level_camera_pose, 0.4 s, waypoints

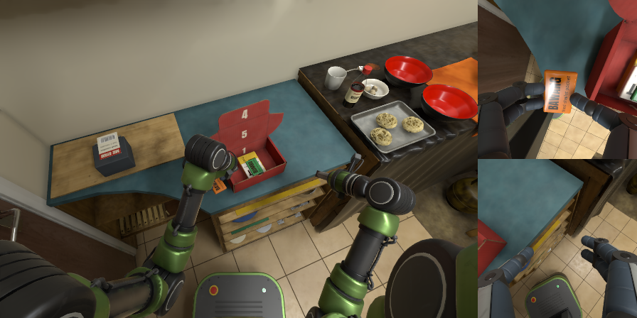R 313 645 331, 21 85 49, 92 0 -39, 73, tips 0 -46 146, 12 44 147, -12 44 146. L -79 659 329, -26 97 -1, 80 22 56, 33, tips 0 26 128, 12 -25 130, -12 -25 130. Base. Head 0 57. Camera 778, 0 84 54, 100 0 0
R578661333521585549592500461073t500500500i500500500m500500500 L480665332474597499580522556033t500500500i500500500m500500500 B500500500 E500500

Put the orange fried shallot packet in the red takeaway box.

R578661333521585549592500461074 L508667340495600504587503549019t500498499i500503499m500502499
